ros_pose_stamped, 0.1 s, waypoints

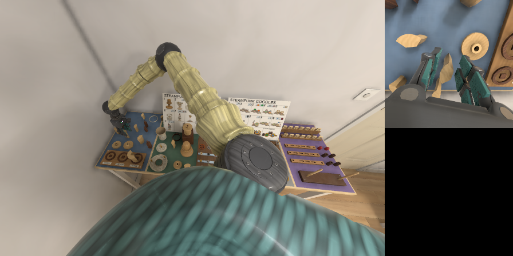R 832 -182 79, -2 4 -100, -33 94 4, 39. Base. Camera 98 -59 848, 38 -47 -79, -78 -63 0
pose: {position: {x: 0.8324, y: -0.1819, z: 0.0788}, orientation: {x: 0.165, y: -0.986, z: -0.019, w: 0.005}}
gripper: {position: 0.0387}
base: {forward: 0.0000, left: 0.0000, turn_left: 0.000}

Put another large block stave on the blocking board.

pose: {position: {x: 0.8323, y: -0.1817, z: 0.0791}, orientation: {x: 0.158, y: -0.987, z: -0.018, w: 0.005}}
gripper: {position: 0.0167}
base: {forward: 0.0002, left: 0.0000, turn_left: 0.000}
